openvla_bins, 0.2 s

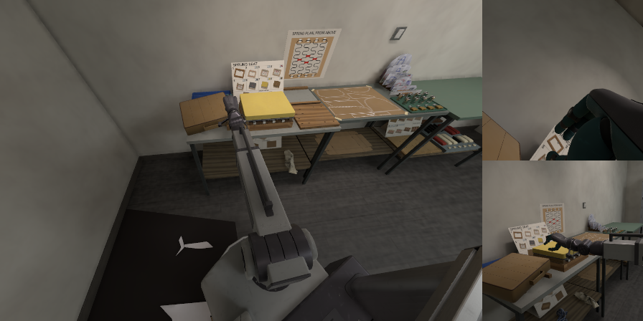R -83 -346 974, -10 -31 95, -24 -92 -32, 24, tips 15 26 122, 21 66 123, 4 66 123, -13 66 120, -28 69 108. Base. Camera 1514, 0 -65 -76

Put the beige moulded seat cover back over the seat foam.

91 130 117 109 134 114 56 128 129 127 128 126 128 128 127 128 128 128 128 128 128 128 128 128 128
